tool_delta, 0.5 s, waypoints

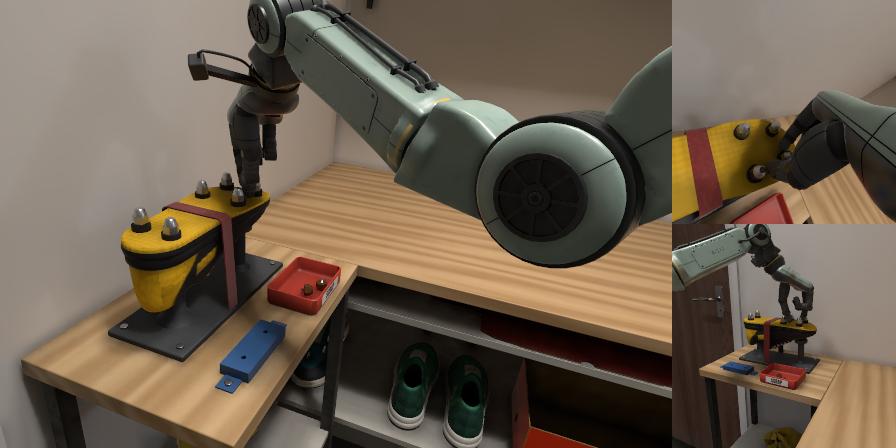R -119 212 636, 0 100 1, -36 -1 93, 8, tips 22 37 149, 21 76 150, 8 53 90, -13 48 80. Camera 386, 3 39 92, 100 -9 0

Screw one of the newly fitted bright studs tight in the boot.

R471507500500500500501t499499500i500499500m500500500r500500499
